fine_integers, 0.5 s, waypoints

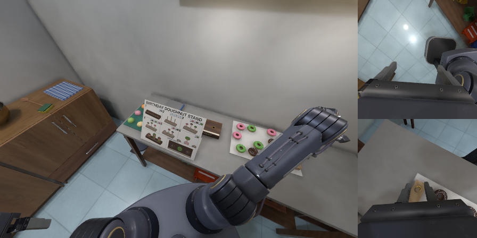R 119 -752 937, -50 2 -87, 5 100 0, 36. L 141 400 1087, 0 0 -100, 0 -100 0, 110. Base. Camera 46 -22 1531, 63 -17 -75, -26 -96 0
11926,-75177,93655,-686,-26192,-145,3627,14097,40004,108690,-31397,-1,21,11000,0,0,0

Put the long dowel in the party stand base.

11908,-75208,91552,-704,-26221,-177,3627,14085,40021,108684,-31405,-2,17,11000,56,9,8
